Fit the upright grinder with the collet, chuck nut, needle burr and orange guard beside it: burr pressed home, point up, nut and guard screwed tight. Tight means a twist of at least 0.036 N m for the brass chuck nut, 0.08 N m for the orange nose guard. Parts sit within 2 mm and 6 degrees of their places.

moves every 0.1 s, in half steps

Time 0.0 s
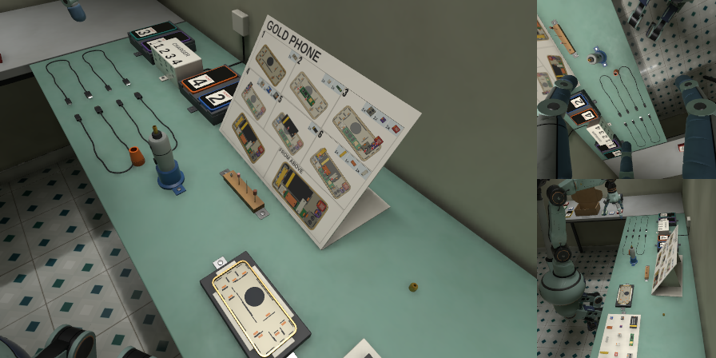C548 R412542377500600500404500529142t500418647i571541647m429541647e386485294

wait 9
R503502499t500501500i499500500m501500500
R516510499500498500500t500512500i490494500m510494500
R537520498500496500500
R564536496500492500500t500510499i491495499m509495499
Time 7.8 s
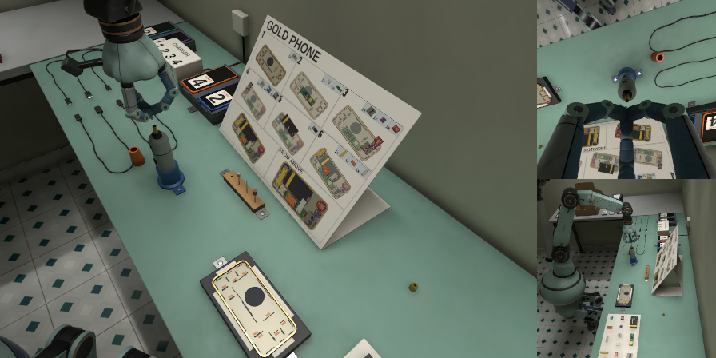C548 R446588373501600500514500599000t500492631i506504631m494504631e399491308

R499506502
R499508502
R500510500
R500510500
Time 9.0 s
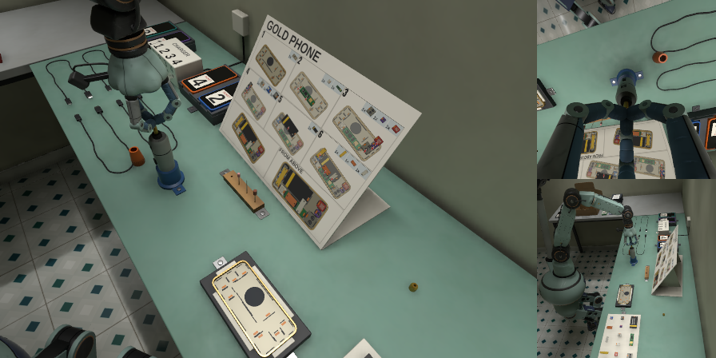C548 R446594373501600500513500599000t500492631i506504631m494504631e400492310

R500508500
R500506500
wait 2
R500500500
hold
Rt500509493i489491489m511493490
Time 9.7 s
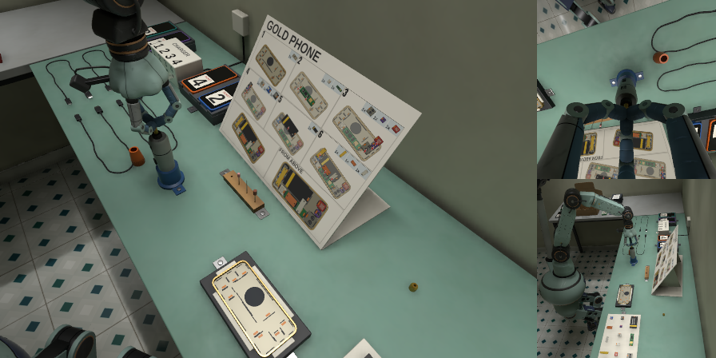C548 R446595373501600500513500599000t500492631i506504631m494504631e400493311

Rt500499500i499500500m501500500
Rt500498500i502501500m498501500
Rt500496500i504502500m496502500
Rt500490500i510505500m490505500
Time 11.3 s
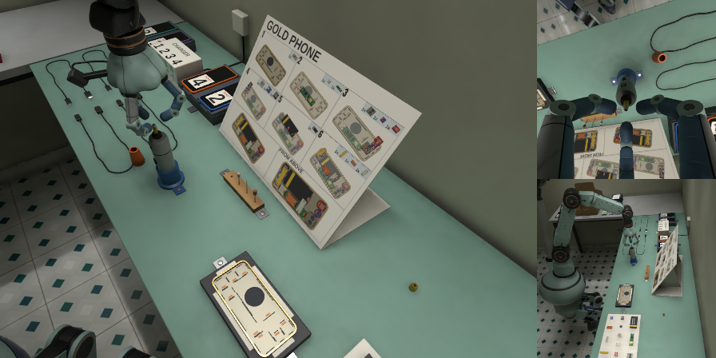C548 R446592373501600500513500599030t500477632i520512633m481511632e400492310

R500464500
R500470500
hold
R500498500
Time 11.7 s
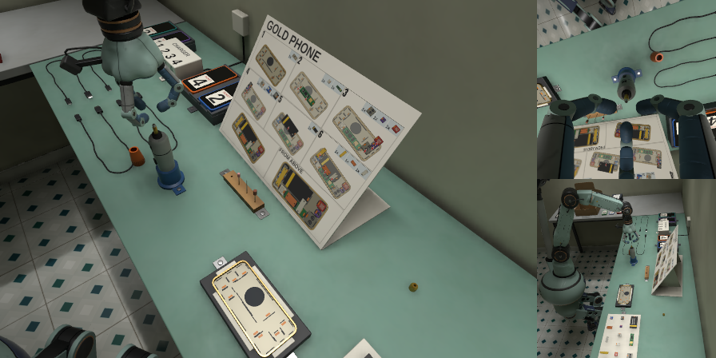C548 R446587373501600500513500599030t500477632i520512633m481511632e398491308

hold
hold
B499498500
B495494500
B490487500
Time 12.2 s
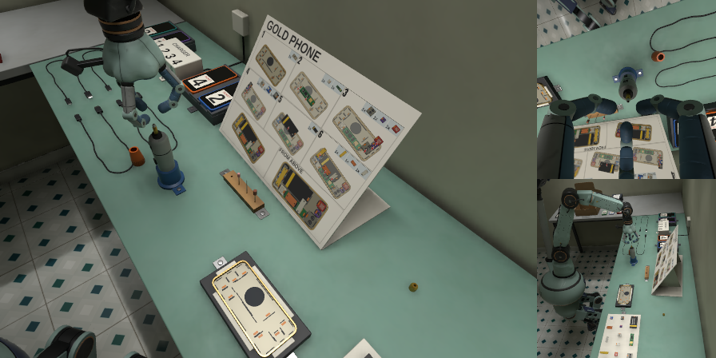C548 R447587371501600499513500599030t500477632i520512633m481511632e399491307

R502498496 B485480500
B481474500
B478470500
B477468500
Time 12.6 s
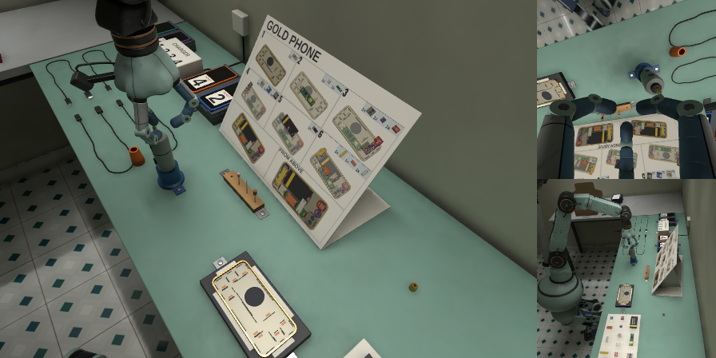C548 R456587360501600500513500599030t500477632i520512633m481511632e407491297

B476467501
B475467501
B476468500
B479471500
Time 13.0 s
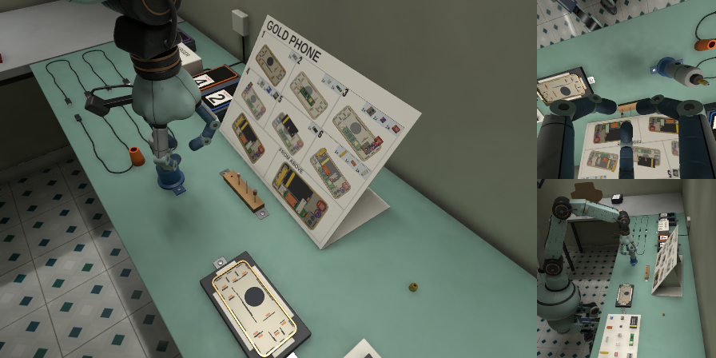C548 R467587345501600500513500599030t500477632i520512633m481511632e418491282

B482475500
B486480500
B490487500
B495494500
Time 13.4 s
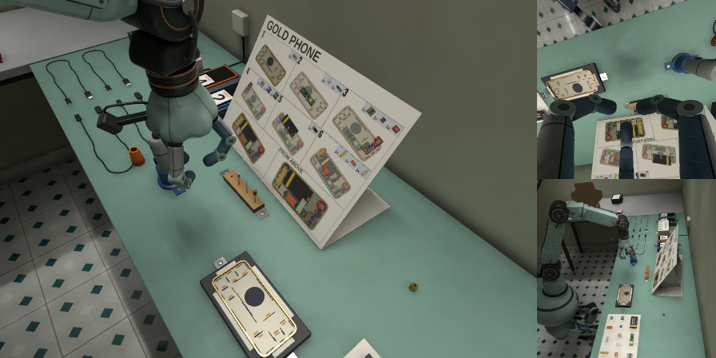C548 R473587338501600500513500599030t500477632i520512633m481511632e424491274

hold
hold
hold
hold
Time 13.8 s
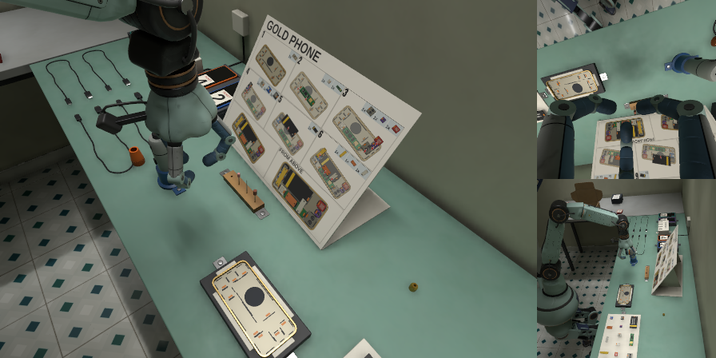C548 R472587338501600500513500599030t500477632i520512633m481511632e425491273

R519500494
R539500488
R569500478
R593500470500498500500
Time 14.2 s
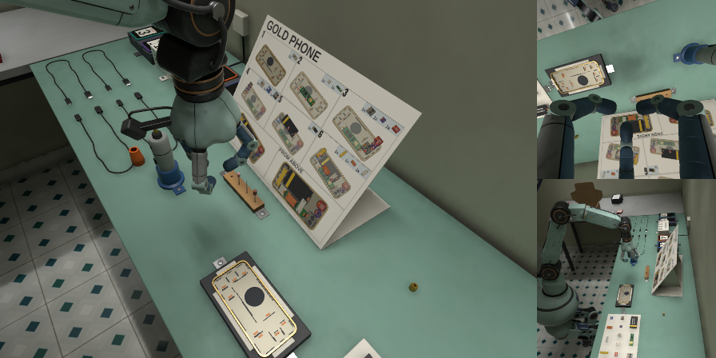C548 R483587334500600500513500599030t500477632i520512633m481511632e428492274

R609500465500494500500
R614502463500486500500
R616502464501478498500
R617500462501472498500
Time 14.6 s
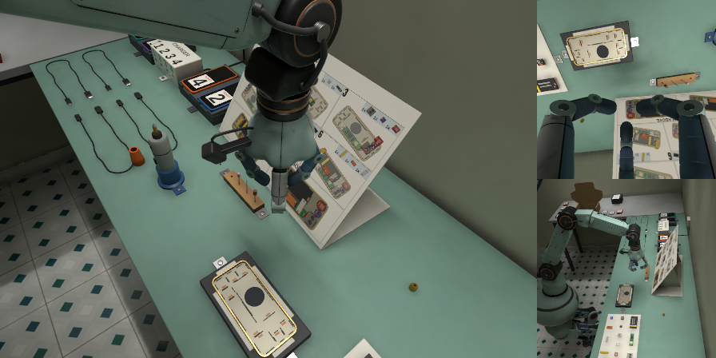C548 R508587326500600500500500600030t500477632i520512633m481511632e440498276

R617500462499466497500
R617502462499462497500
R617502462501462498500
R619500463500462500500
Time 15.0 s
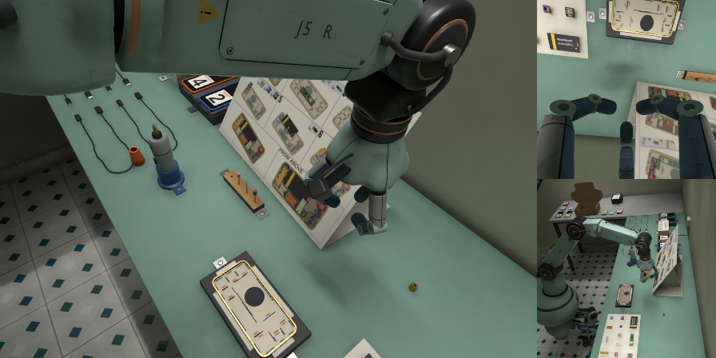C548 R534587318500600500473500596030t500477632i520512633m481511632e456508277

R619500463500462500500
R616502464501462498500
R603508469501460498500
R583518477501462498500
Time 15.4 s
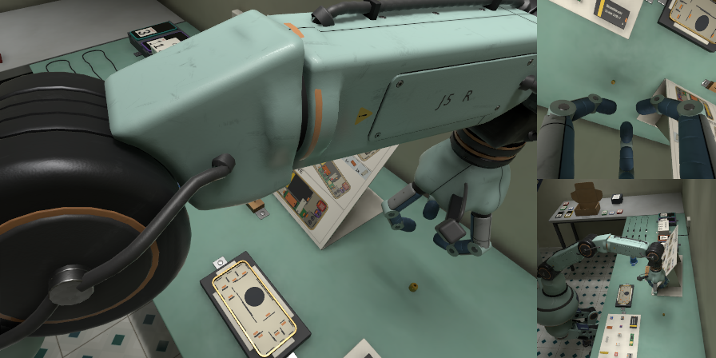C548 R557588310500600500446500584030t500477632i520512633m481511632e476527275

R554546487501464498500
R528576498499466497500
R515598505499474497500
R510606507501482498500
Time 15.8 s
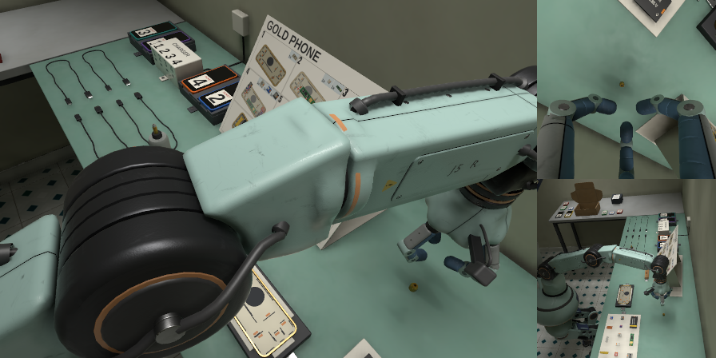C548 R563606310500600500429500570030t500477632i520512633m481511632e483540275

R507590504500490500500
R505556503500496500500
R502530501
R502508501501500498500
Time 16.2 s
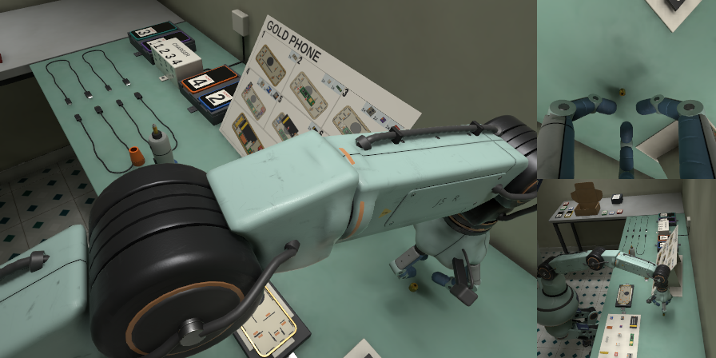C548 R564617310500600500426500568030t500477632i520512633m481511632e485545276

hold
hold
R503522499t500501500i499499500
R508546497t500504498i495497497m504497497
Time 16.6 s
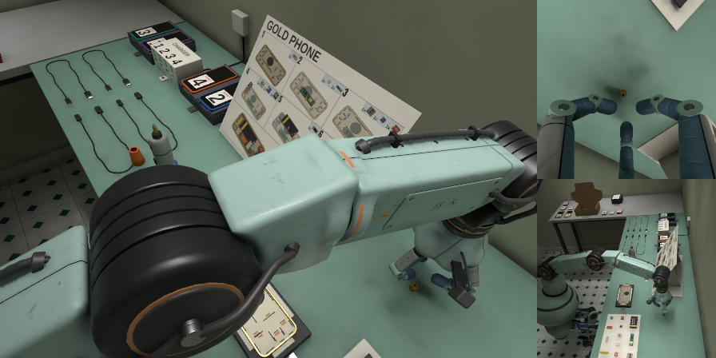C548 R565620310501600500426500568029t500477632i519511633m481511632e485545276

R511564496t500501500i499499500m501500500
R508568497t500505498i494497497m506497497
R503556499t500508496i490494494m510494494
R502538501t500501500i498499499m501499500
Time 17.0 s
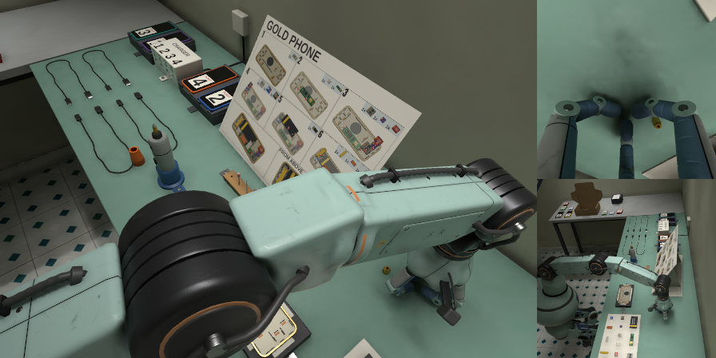C548 R566632309500600500426500568012t500484629i511507628m488507628e487553277

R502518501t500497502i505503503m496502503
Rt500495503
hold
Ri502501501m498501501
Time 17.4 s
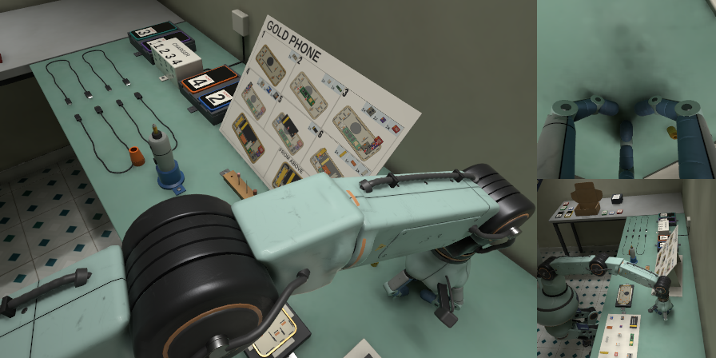C548 R566634310501600500426500568024t500479632i517510632m483510632e487554277

R500496500
R500476500
R498454499
R494432504
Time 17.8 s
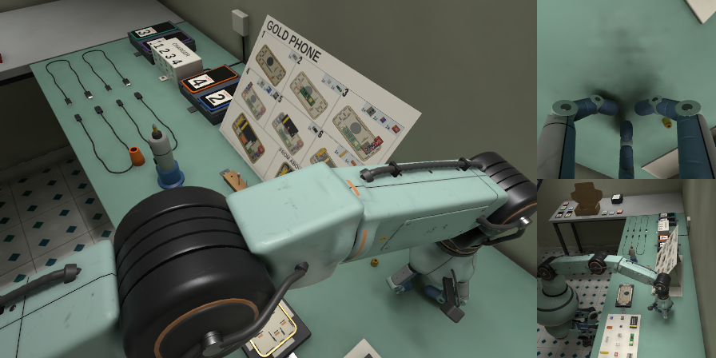C548 R566627310501600501426500568025t500479632i518510632m482510632e487551277

R485422513500508500500
R462440532500534500500
R440470548499558502500
R440488548499566502500
